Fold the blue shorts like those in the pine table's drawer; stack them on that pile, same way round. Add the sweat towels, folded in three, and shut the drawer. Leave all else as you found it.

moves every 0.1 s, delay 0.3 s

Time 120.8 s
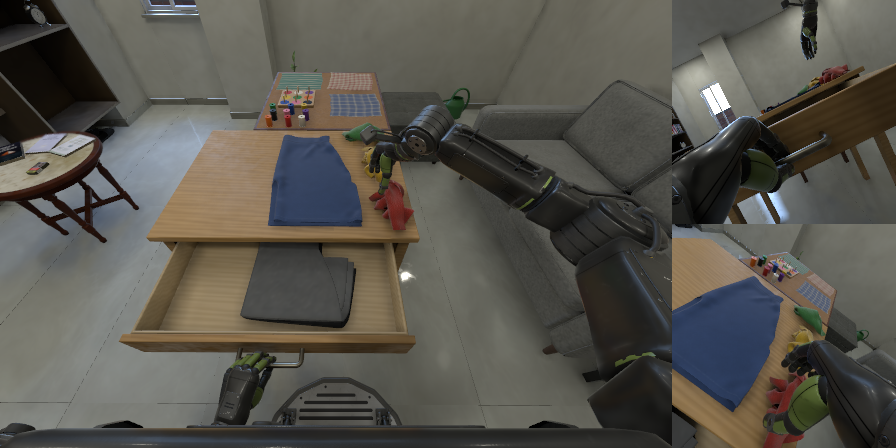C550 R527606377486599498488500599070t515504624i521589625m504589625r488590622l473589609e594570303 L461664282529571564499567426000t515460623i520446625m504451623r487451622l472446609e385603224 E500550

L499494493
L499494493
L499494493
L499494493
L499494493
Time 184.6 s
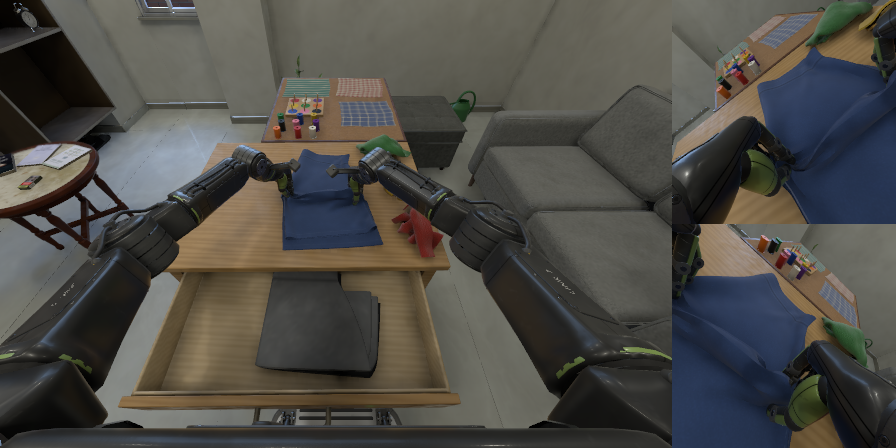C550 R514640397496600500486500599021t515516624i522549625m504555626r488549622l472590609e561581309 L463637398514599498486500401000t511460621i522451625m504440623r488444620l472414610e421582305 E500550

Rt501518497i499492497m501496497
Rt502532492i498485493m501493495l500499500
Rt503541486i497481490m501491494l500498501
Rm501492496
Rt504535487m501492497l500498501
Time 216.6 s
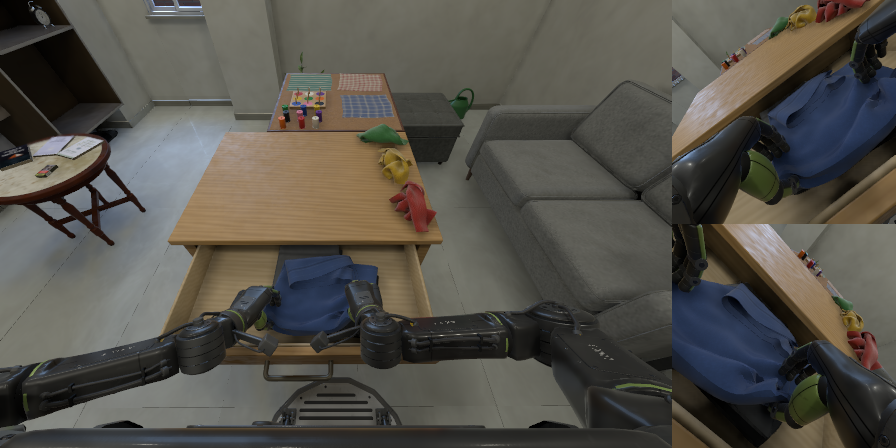C550 R512652310504599513483488598037t515521624i521573625m504572625r487573622l472575609e592606281 L461650308516598510485512402035t515478624i521429625m504429625r488428622l472426609e378592253 E500550

R505487500e504493505 L498487501e497493502
R505487501 L497489501
R506488501 L497490502
R507489502 L496490503
R508489502 L496489503
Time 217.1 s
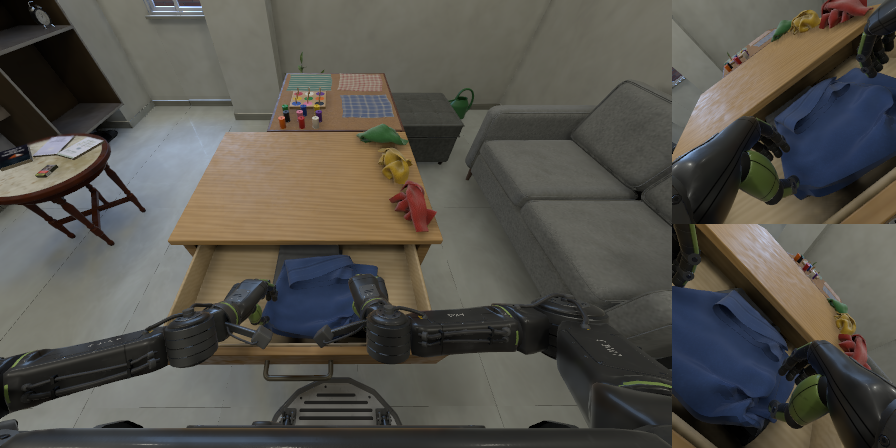C550 R514645311504599513483488598036t515521624i521573625m504572625r487573622l472575609e594603283 L459644309516598510485512402035t515478624i521429625m504429625r488428622l472426609e376588254 E500550

R508489503 L496490503
R508490503 L495490503
R509490504 L494491503
R510490504 L494491504500499500500
R511491504 L493491504
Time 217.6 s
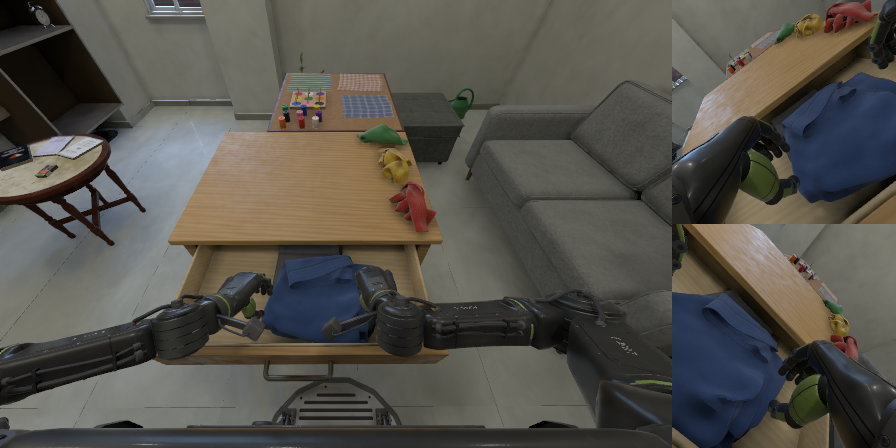C550 R518640313504599513483488598036t515521624i521573625m504572625r487573622l472575609e598600283 L457639311516598510485512402035t515478624i521429625m504429625r488428622l472426609e374583254 E500550

R511491505 L493492504
R511492505 L494493504
R510493505 L494494504
R509494504 L494494504
R507496503 L496496503
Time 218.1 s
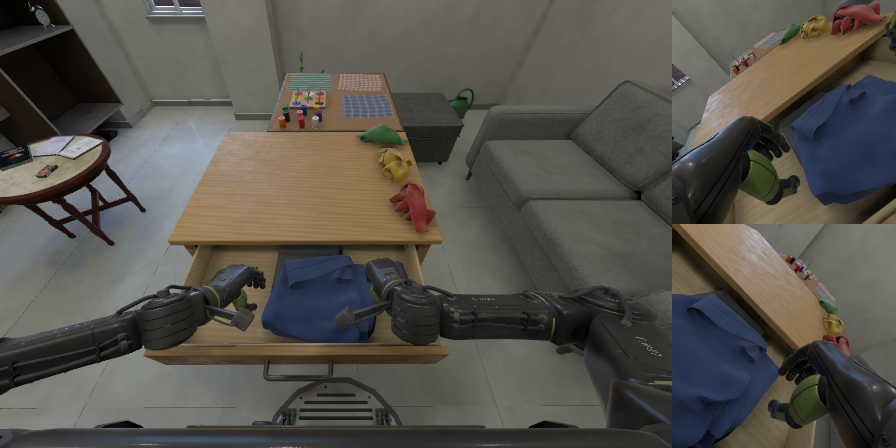C550 R523636315504599513483488598036t515521624i521573625m504572625r487573622l472575609e603595282 L453635313516598510486512402035t515478624i521429625m504429625r488428622l472426609e372579253 E500550

R505498501 L498497501
L499499500
hold
hold
hold
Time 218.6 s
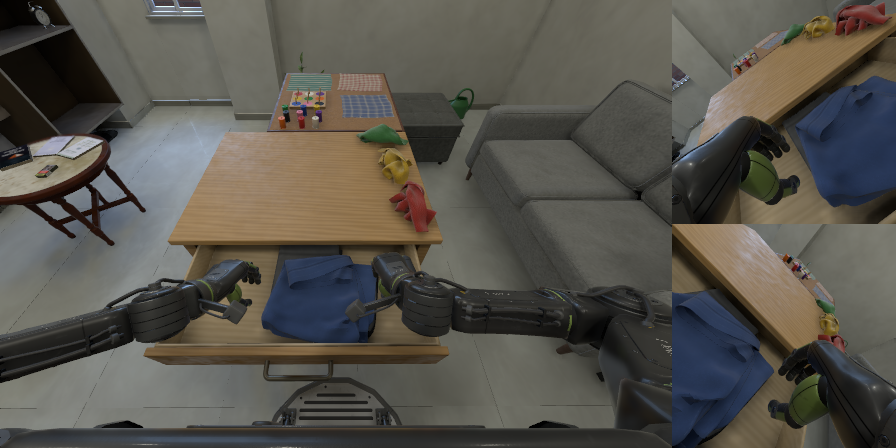C550 R526634317504599513483488598036t515521624i521573625m504572625r487573622l472575609e606593281 L451634314516598510486512402035t515478624i521429625m504429625r488428622l472426609e371576253 E500550

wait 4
R500500500 L502499503501503501500t500503500i500497500m500496500r500497500l500497500
L504499507501506501500
L507499511501510501500l500497500
R500499499 L508499513502513501500r500499500
L508499514502514501500
L508500514502513501500
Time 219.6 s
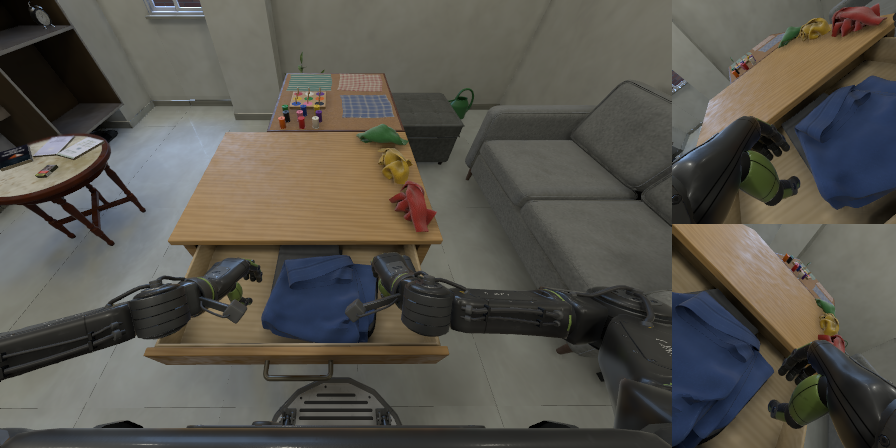C550 R526634317504599513483488598036t515521624i521573625m504572625r487573622l472575609e606593281 L452634317515598510480513403040t515481624i521426625m504425625r488425622l472424609e372577254 E500550

L509500513502513500500
L509500512502514500500
L508501511503514501500
L508501510503514500500
L508501509502513500500
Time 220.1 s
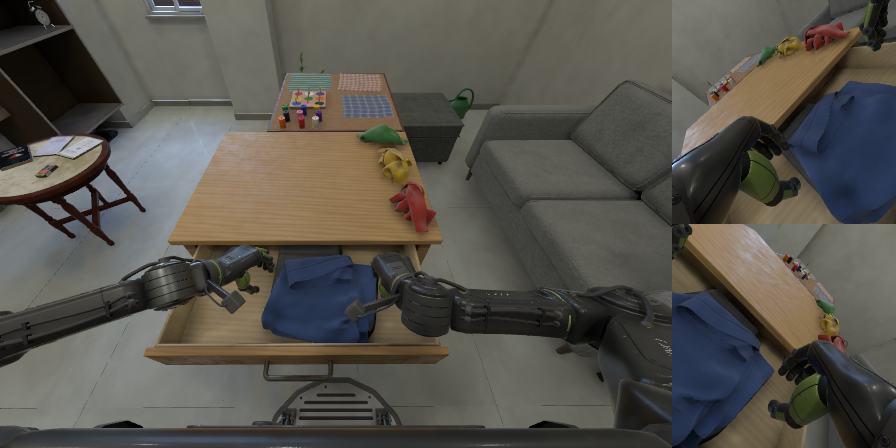C550 R526634317504599513483488598036t515521624i521573625m504572625r487573622l472575609e606593281 L457635324516598509456515412041t515481624i521426625m504425625r488425622l472423609e373577259 E500550

L508501508502513500500
L509502506503514500500
L508502505503514500500e503494513
Re501497502 L508502504503513500500e504493514
L508503504503513499500
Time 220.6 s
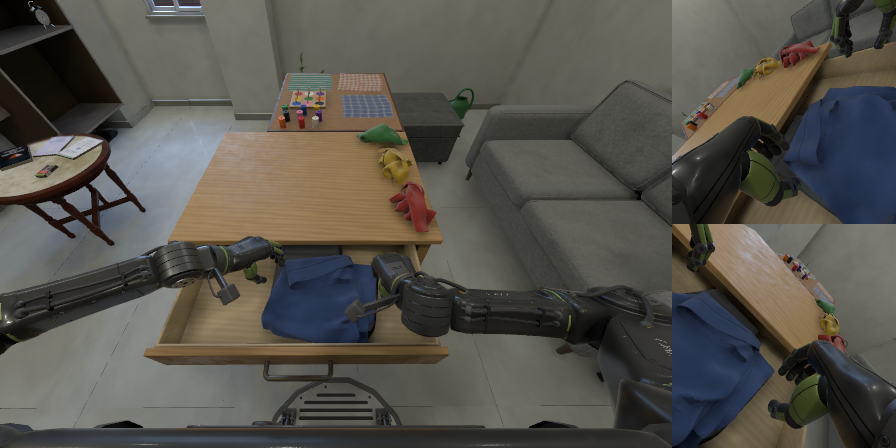C550 R526634316504599513483488598036t515521624i521573625m504572625r487573622l472575609e606593281 L461636329518598509434519427041t515481624i521426625m504425625r488425622l472423609e375576266 E500550

L508506503503513499500
L508509503503514499500
L508512502503514499500
L508513502503513499500
L507513501503512498500
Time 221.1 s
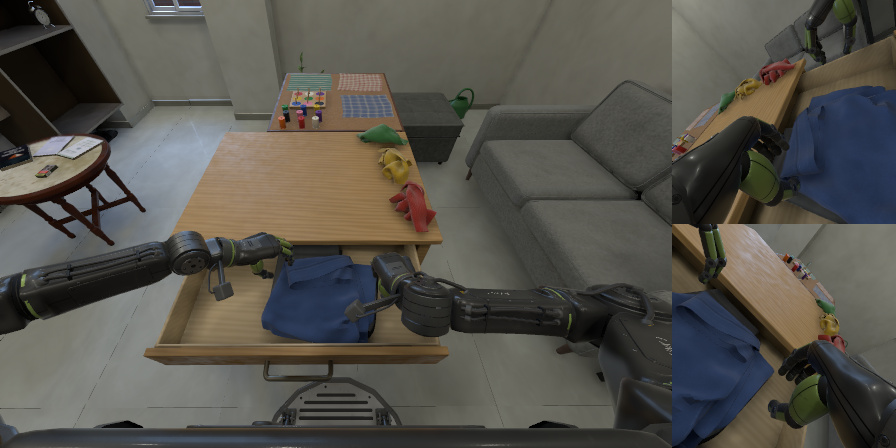C550 R526634316504599513483488598036t515521624i521573625m504572625r487573622l472575609e606593282 L466639332521597509418523447041t515481624i521426625m504425625r488425622l472423609e378574273 E500550

L506512500502511498500
L505509499502508499500
L504506499502505499500
L502502500501503500500
L501500500500501500500
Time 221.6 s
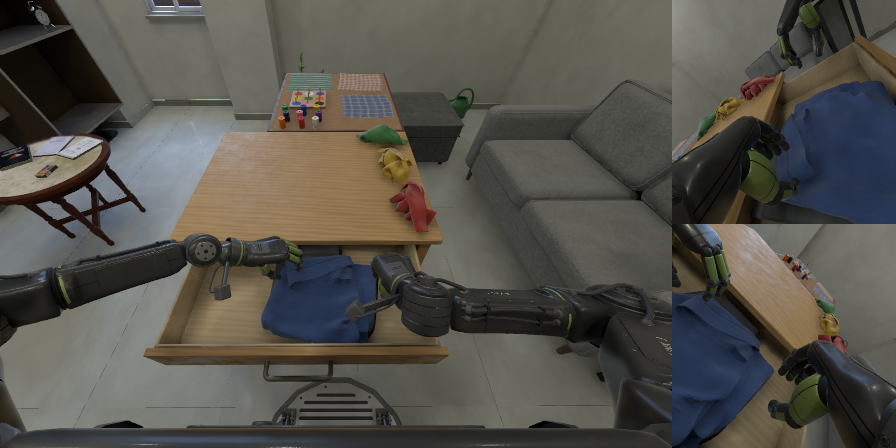C550 R526634316504599513483488598036t515521624i521573625m504572625r487573622l472575609e606593282 L469646333526596508409527467041t515481624i521426625m504425625r488425622l472423609e382580276 E500550

hold
hold
L500499499
L500501499
L500503499
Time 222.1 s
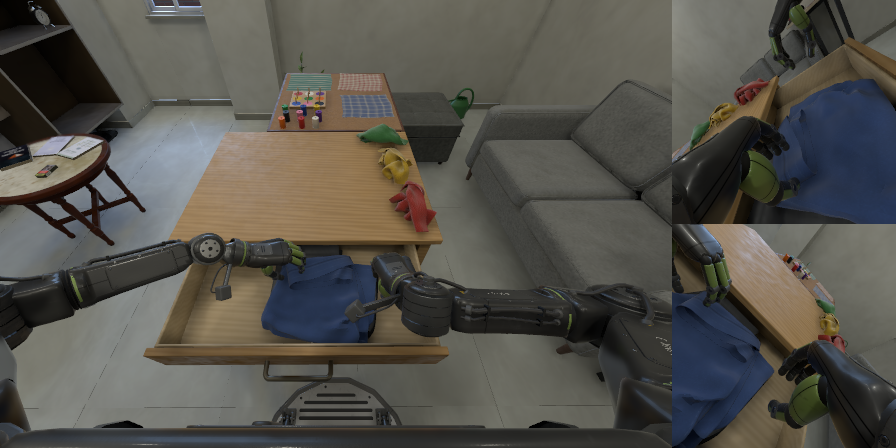C550 R526634316504599513483488598036t515521624i521573625m504572625r487573622l472575609e606593282 L470647333527596509409528471041t515481624i521426625m504425625r488425622l472423609e383581276 E500550

L500505499
L500505499
L500505499
L500504499
L500504499
L500505499
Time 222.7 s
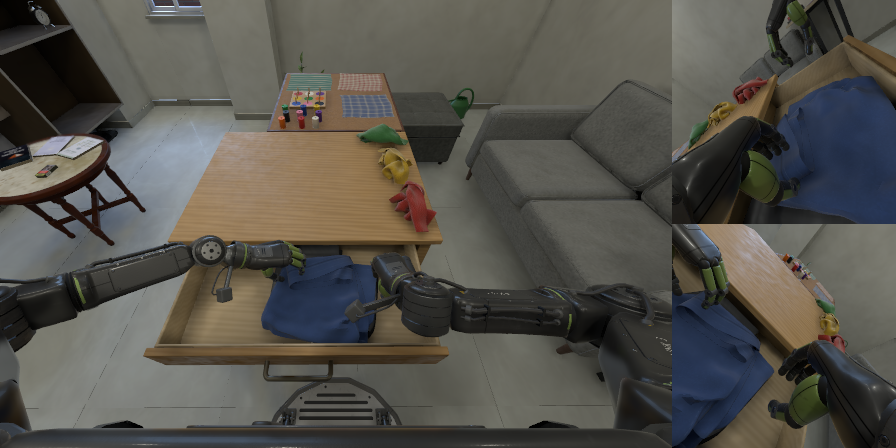C550 R526634316504599513483488598036t515521624i521573625m504572625r487573622l472575609e606593282 L470649333527596509409528471041t515481624i521426625m504425625r488425622l472423609e383583276 E500550

L500505499500500501500
L500505499
L500504499
L500504499
L501503500
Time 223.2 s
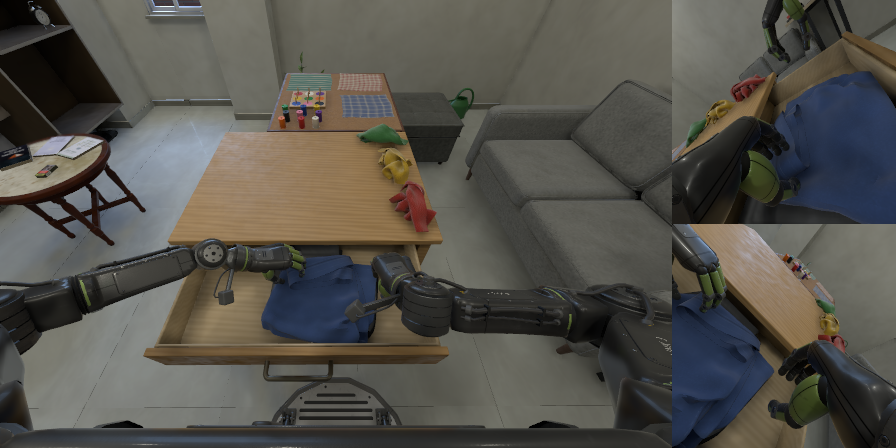C550 R526634316504599513483488598036t515521624i521573625m504572625r487573622l472575609e606593282 L470653333526596509408527471041t515481624i521426625m504425625r488425622l472423609e384584276 E500550

L501502499
L500500499
hold
hold
Lt500499500i500501500m500501500r500501500l500502500
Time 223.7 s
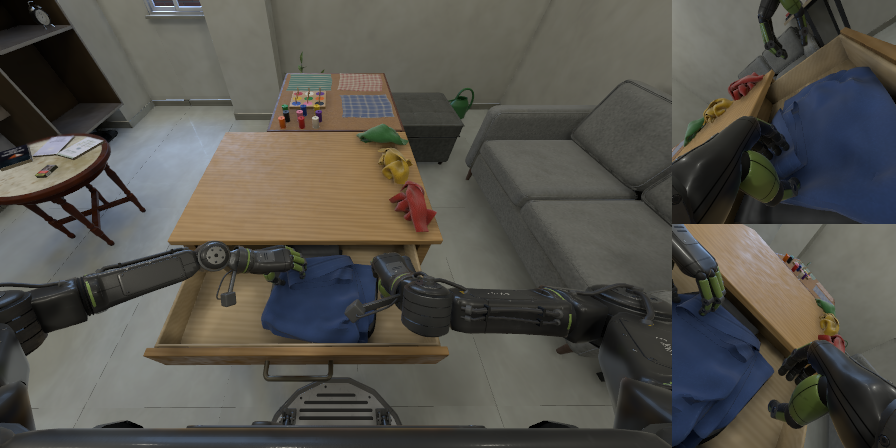C550 R526634316504599513483488598036t515521624i521573625m504572625r487573622l472575609e606593282 L470655333526596509408527470041t515481624i521426625m504425625r488425622l472423609e385585276 E500550

Lt500495500i500505500m500505500r500505500l500505500
L500500499l500505500
Li500505500m500505500r500505500l500505500
Lt500497500i500505500m500505500r500505500l500505500
Lt500497500i500505500m500505500r500505500l500505500
Lt500497500i500505500m500505500r500505500l500505500
Lt500496500i500505500m500505500r500505500l500505500
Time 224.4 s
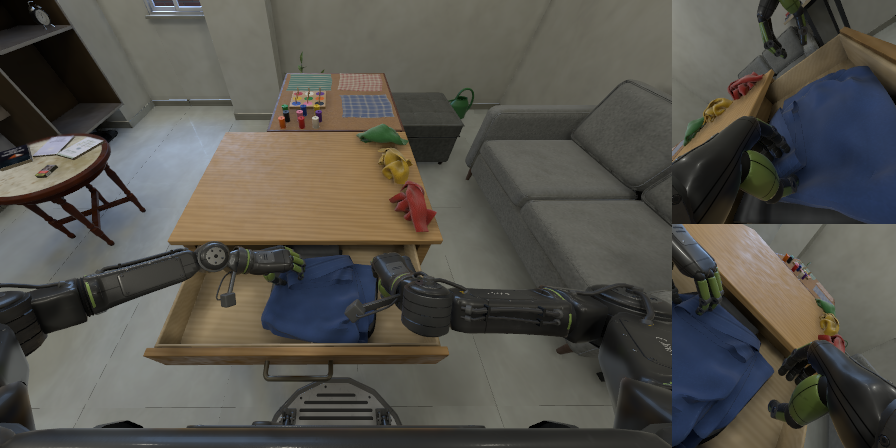C550 R526634316504599513483488598036t515521624i521573625m504572625r487573622l472575609e606593282 L470655333526596509408527470031t515476624i521431625m504430625r488431622l472429609e385586276 E500550

Lt500496500i500505500m500505500r500505500l500505500
Lt500496500i500505500m500505500r500505500l500505500
Lt500496500i500506500m500505500r500505500l500505500
Lt500496500i500506500m500505500r500505500l501505500
Lt500496500i500506500m500506500r500505500l501505500
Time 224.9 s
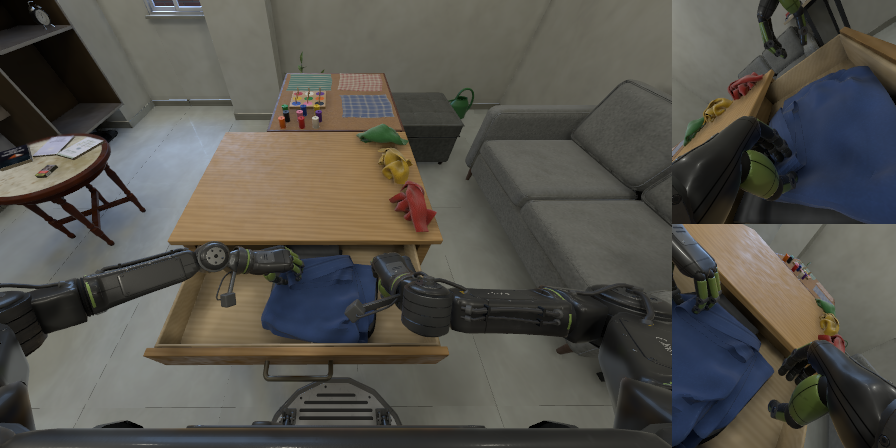C550 R526634316504599513483488598036t515521624i521573625m504572625r487573622l472575609e606593282 L470655333526596509408527470018t515471624i521439626m504438625r488439622l472437609e385586276 E500550

Lt500495500i500507499m500506499r500505500l500505500
Lt500495500i500507499m500506499r500505500l500505500
Lt500494500i500507499m500506500r500506500l500505500
Lt500493500m500505500r500506500l500505500
Lt500496499m500506499
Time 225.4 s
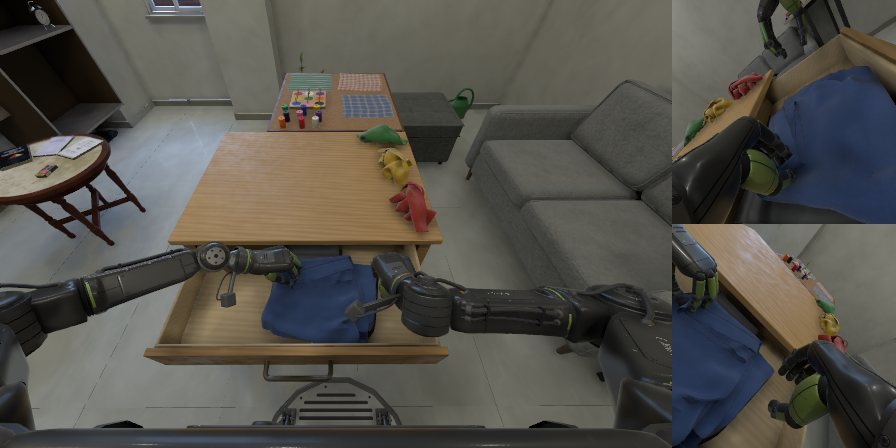C550 R526634316504599513483488598036t515521624i521573625m504572625r487573622l472575609e606593282 L470655333526596509408527470006t515467625i521447626m504446626r488447622l472445609e385586276 E500550

Lt501480493i499510496m501506497
Lt503466486i498518492m501509495
Lt505458479i497523489m501512493
hold
hold
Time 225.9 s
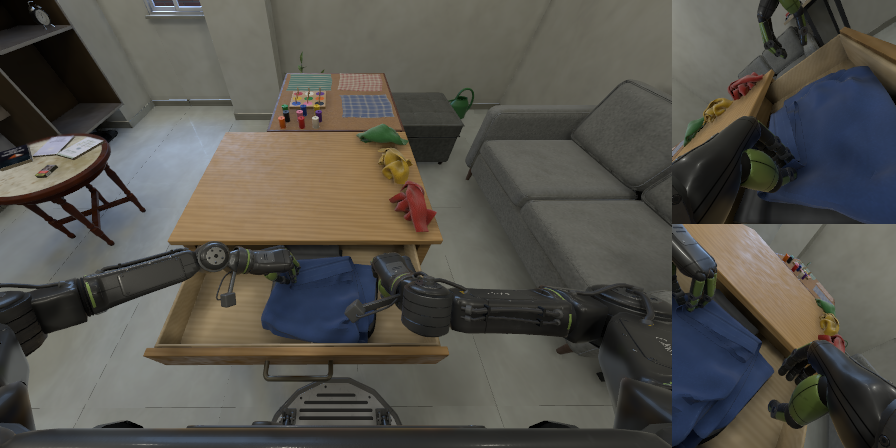C550 R526634316504599513483488598036t515521624i521573625m504572625r487573622l472575609e606593282 L470655333526596509408527470002t516466626i521449626m504449626r487453622l472451609e385586276 E500550

L500500500m503511494
hold
L501500499
L501500499
L500501499
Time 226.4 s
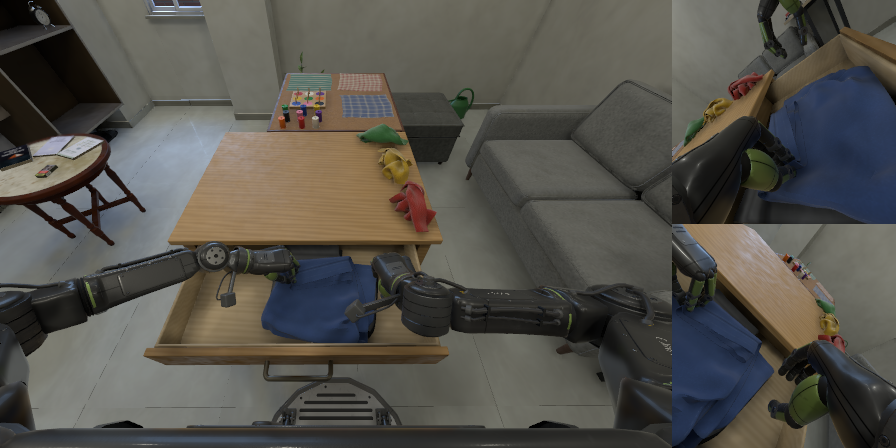C550 R526634316504599513483488598036t515521624i521573625m504572625r487573622l472575609e606593282 L470655333526596509408527470000t516465625i522449626m501450626r488453622l472451609e385586276 E500550

hold
hold
L501500499
hold
hold
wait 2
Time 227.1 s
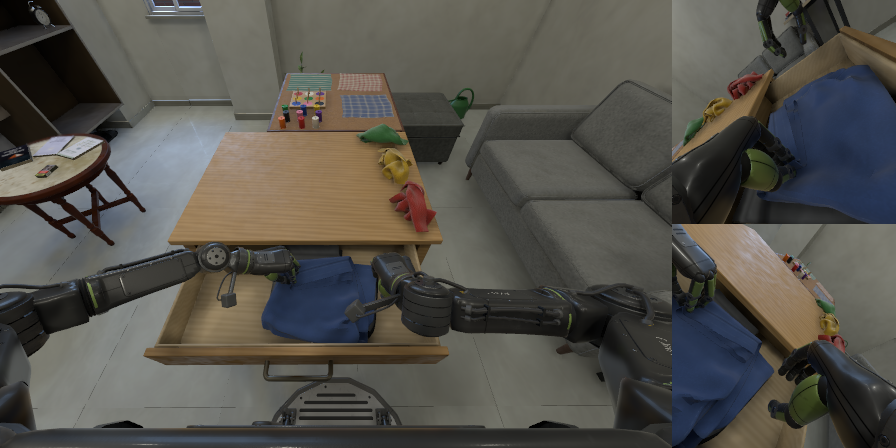C550 R526634316504599513483488598036t515521624i521573625m504572625r487573622l472575609e606593282 L470656333526596509408527470000t516465625i522449626m501450626r488453622l472451609e385586276 E500550

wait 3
R504497500499500503500t500493500i500507500m500507500r500507500l500507500 L499494499499500500500
R508495500499500506500 L499487499497499499500
R512493500499499509500 L498479498495497499500
R514492500499498512500r500502500 L497473497494496498500e492482501
R515491501499498513500 L497472498493496498500
R514491501499499512500 L497473498492495497500
R511491501499499511500 L497474498491495497500
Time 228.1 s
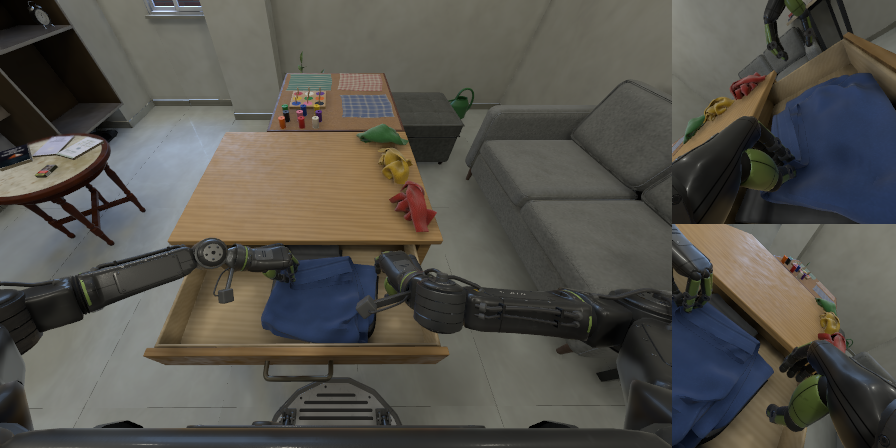C550 R529632317493599511483488598050t515515624i521579625m504579625r487579622l472581609e615587274 L469649332527596504410527467000t516465625i522449626m501450626r488453622l472451609e382581276 E500550

R509490501499499511500 L495475499492495497500
R509491502499499510500 L496476499492495496500
R509492501499498510500 L496477499491494496500
R508492501499498510500 L496477499491494495500
R508492502498499509500 L495477498491494495500
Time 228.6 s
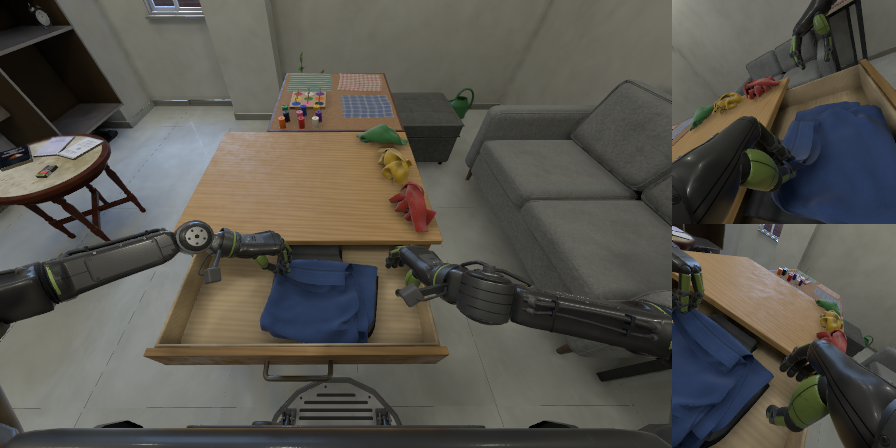C550 R535628318472596509484486598050t515514624i521579625m504579625r487580622l472581609e625577263 L467636331532594492414526455000t516465625i522449626m501450626r488453622l472451609e379575274 E500550

R507492502498499509500 L495478499491493495500
R507492502499499509500 L495479499490493494500
R506493501499499509500 L494480499490493493500
R506492501499499508500 L494480499490492493500
R505492502499498508500 L494481499490492493500
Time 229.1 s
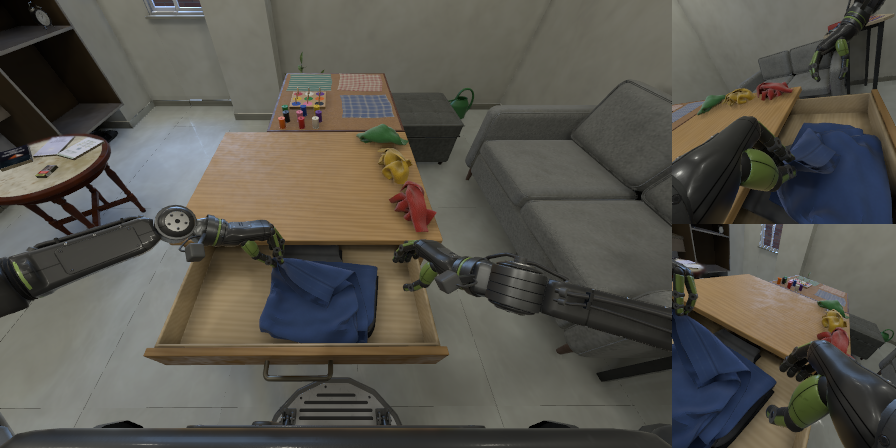C550 R538624319456589505484486598050t515514624i521579625m504579625r487580622l472581609e630569255 L465624330542589481423524441000t515464625i522449626m501450626r488453622l472451609e376571271 E500550

R505492502499498508500 L495481499490492493500
R504493502498499507500 L494483499489491492500
R503493502498499507500 L494484499489491492500
R502494501499499506500 L494486499490491492500
R502494501499499505500 L496488499491492493500
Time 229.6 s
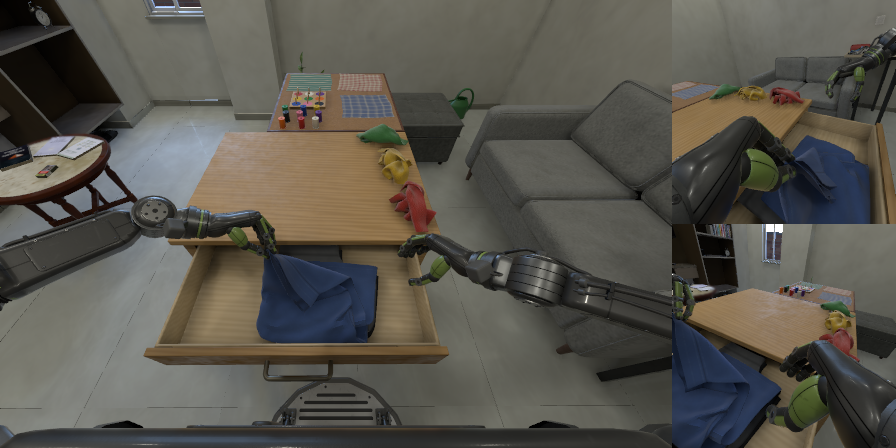C550 R541620320442582502483486598050t515514624i521579625m504579625r487580622l472581609e632564251 L463614330557577472436520426000t515464625i522449626m501450626r488453622l472451609e373569267 E500550

R501495501 L497491499493494495500
R501496501500500502500 L497493499496496496500
L498496500498498498500e499495500
R500499499500500501500 Le499497500
hold
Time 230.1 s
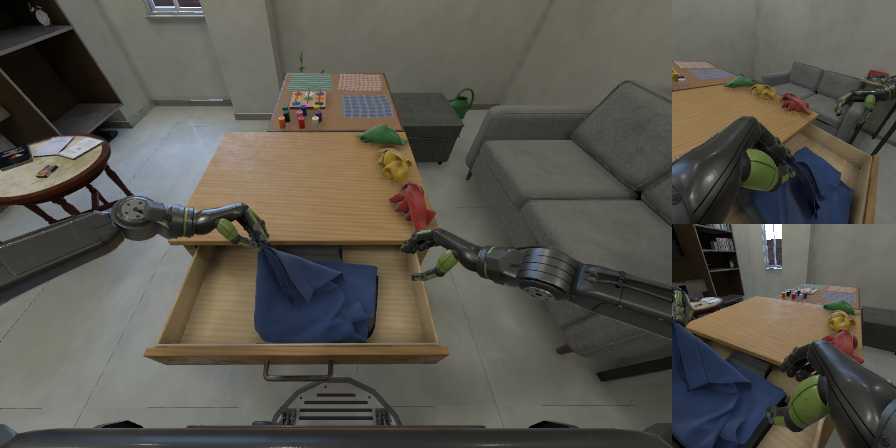C550 R541617321436576499483487598050t515514624i521579625m504579625r487580622l472581609e632562250 L461607329570565469449515415000t515464625i522449626m501450626r488453622l472451609e372567263 E500550

hold
hold
hold
hold
R500498500 L500496499498498499500
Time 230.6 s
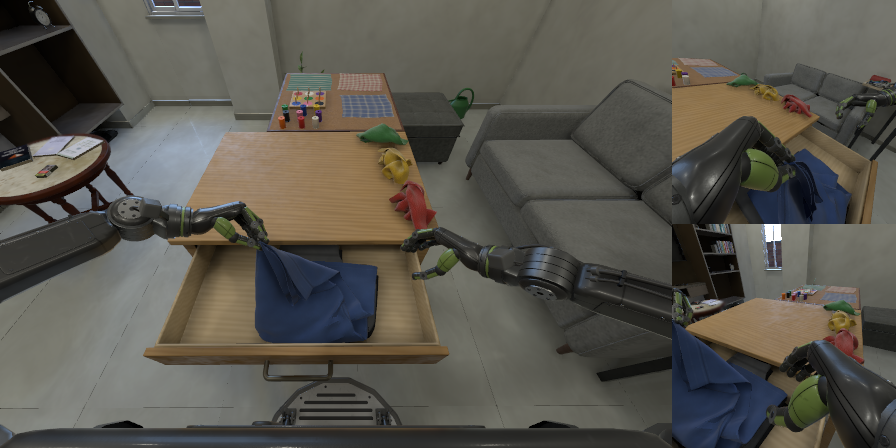C550 R541616321435576499483486598050t515514624i521579625m504579625r487580622l472581609e632562250 L460607330571564469450514414000t515464625i522449626m501450626r488453622l472451609e371566263 E500550

R499496501 L499493499497495497500
R498494501 L498490500495492495500
R497492501 L498488500494490493500
R497491502 L497486501494489493500
R497490502 L497486501494488493500t505461480
R497490502 L498486501494488493500
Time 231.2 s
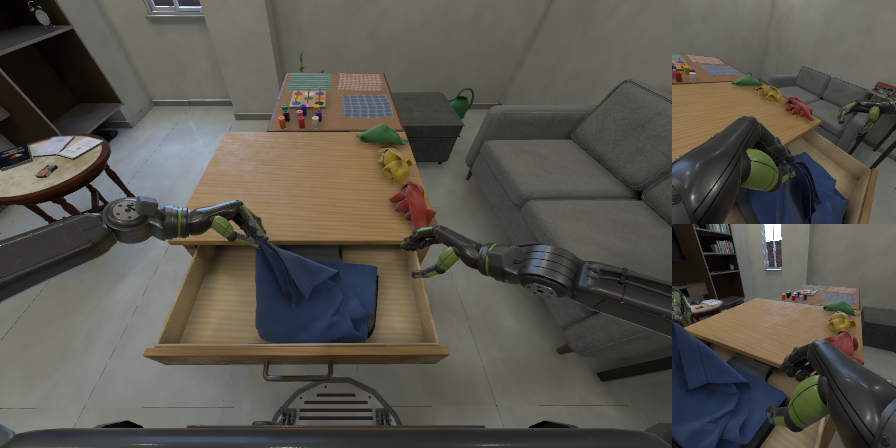C550 R541615322435576499483487598050t515514624i521579625m504579625r487580622l472581609e632562251 L460604330577558472458511410000t515464625i522449626m501450626r488453622l472451609e370565260 E500550

R497491502 L498486501494489492500
R497491502500500499500 L497486501495488492500
R497490502 L497486502495488493500
R496490502 L498485502496488493500
R496489502 L498485502496488492500
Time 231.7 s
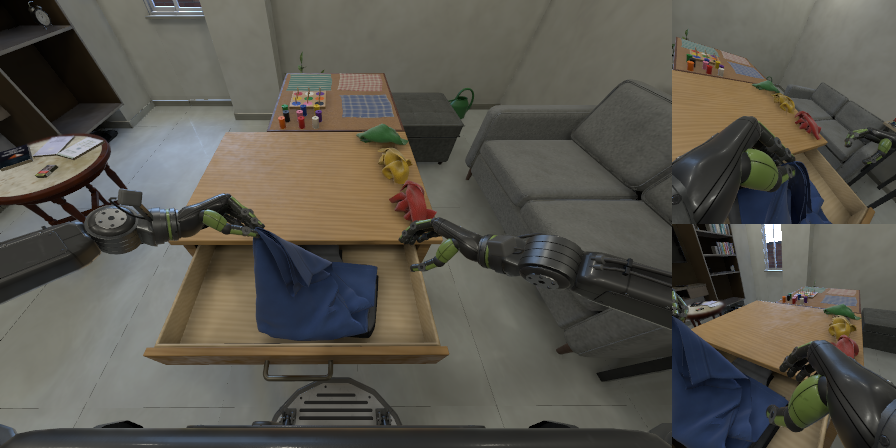C550 R539610324435576499483487598050t515514624i521579625m504579625r487580622l472581609e632562252 L459595331589543486482505402000t514464625i522449626m501450626r488453622l472451609e368562254 E500550

R496489502 L497485502496488492500
R495489501 L497485503497488493500
R495491501 L498487503497490494500
R496492502 L499488502498491494500
R497492501 L499489502498492495500
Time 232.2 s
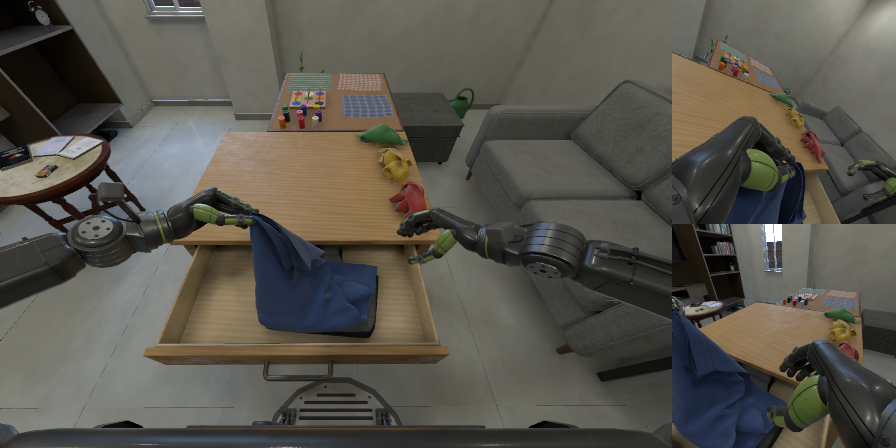C550 R537605325435576499483487598050t515514624i521579625m504579625r487580622l472581609e631562254 L458588333595531502503498400000t514463625i522449626m501450626r488453622l472451609e367558249 E500550

R497492501e500500502 L498489502498492495500e499490499
R496492501e499497506 L498488503499491495500e499491500
R496493501 L499489502499492495500e499495500
R497494500 L499493501499494497500e499498499
R499495500 L499495500499497498500e500498500
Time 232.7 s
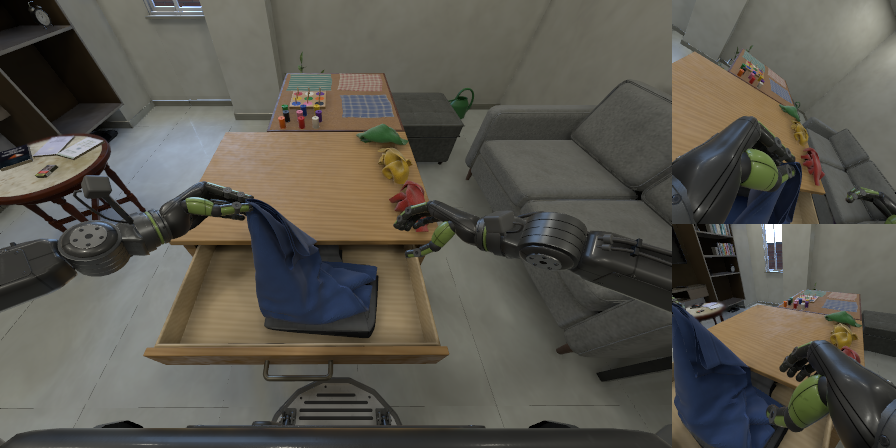C550 R535601326435576499483487598050t515514624i521579625m504579625r487580622l472581609e631562257 L457582336596521517518493402000t514463625i522449626m501450626r488453622l472451609e366555248 E500550

R500498500 L499497500500499499500
hold
hold
hold
R500499499
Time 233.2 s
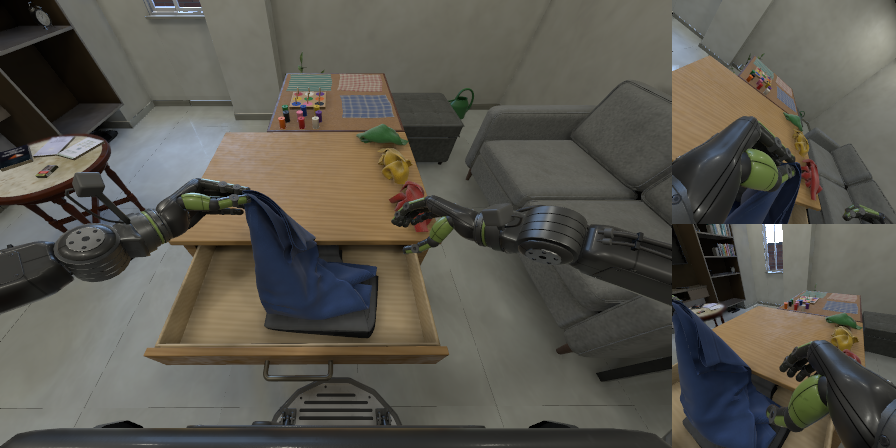C550 R534599327435576499483487598050t515514624i521579625m504579625r487580622l472581609e631561257 L456580337596517523525491404000t514463625i522449626m501449626r488453622l472451609e366554248 E500550

R499500500t500492500i500508500m500508500r500508500l500508500
R495503502502503501500t500480500i500520500m500520500r500517500l500518496
R489507504503506503500r500516500
R483511505504509504500r500512500
R479513505505511505500
R477513504505512506500
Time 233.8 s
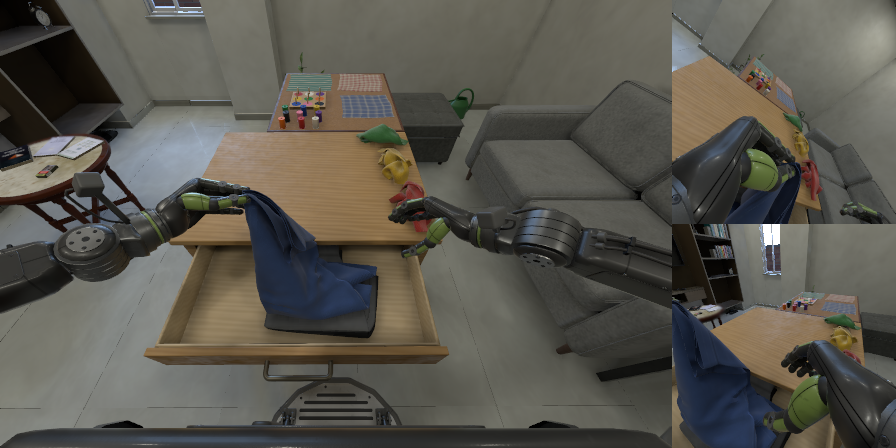C550 R531601328434575504488484598084t515498625i521597625m504596625r487595622l472596606e630564259 L456580337596517523525491404000t514463625i522449626m501449626r488453622l472451609e366554248 E500550

R478511504505512506500
R478509503506512505500
R478508501506513505500
R477506499506513506500
R477503498506512506500
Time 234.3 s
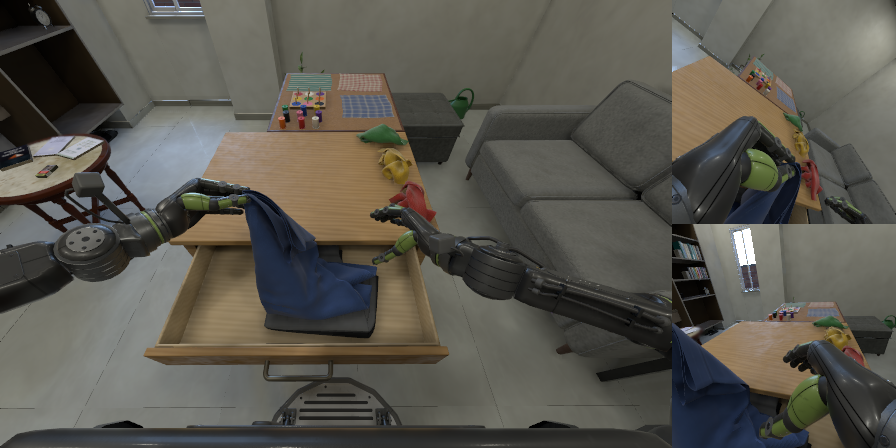C550 R519608331430567524510476596090t515494624i521599625m504599625r487600622l472598606e621584266 L456580337596517523525491404000t514463625i522449626m501449626r488453622l472451609e366554248 E500550

R478501496505512505500e465540503
R478501493505513505500e463538501
R478501490506513506500 L501499499
R477501487506513506500
R478501486505513506500
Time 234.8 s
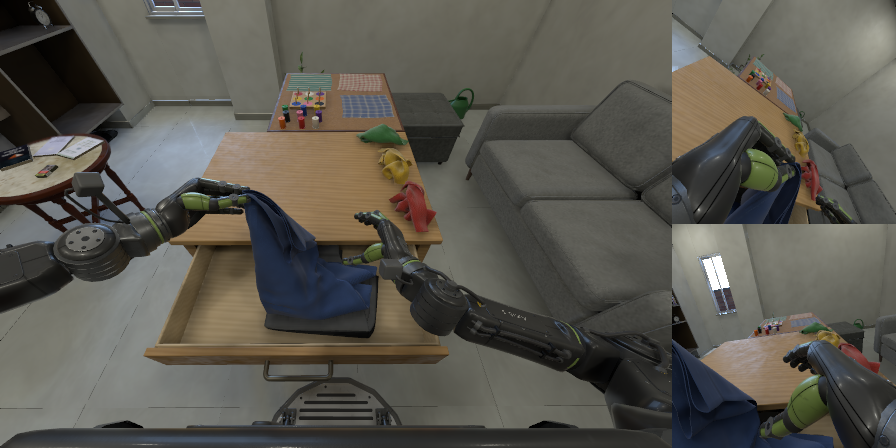C550 R506609330433555549538468587090t515494624i521599625m504599625r487600622l472598606e603607267 L457579337596517523525491404000t514463625i522449626m501449626r488453622l472451609e367554248 E500550

R477500486505512506500
R477501488505512505500e456522490
R477501490505511505500e457518492
R476500494505510505500e458514493
R476500497504509504500e460510495
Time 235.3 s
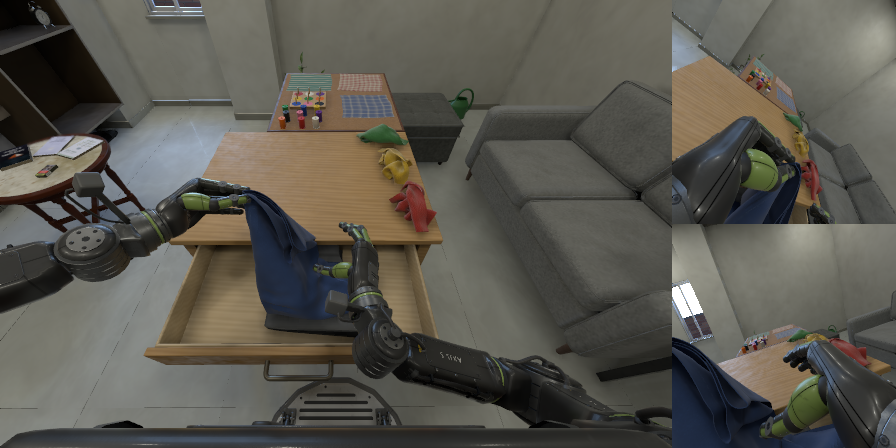C550 R495609324440544567558466574090t515494624i521599625m504599625r487600622l472598606e580624261 L457580337596517523525491404000t514463625i522449626m501449626r488453622l472451609e367554248 E500550

R477499498503507503500e464505498
R481498499502505502500
R486498500502504502500
R491499501
hold
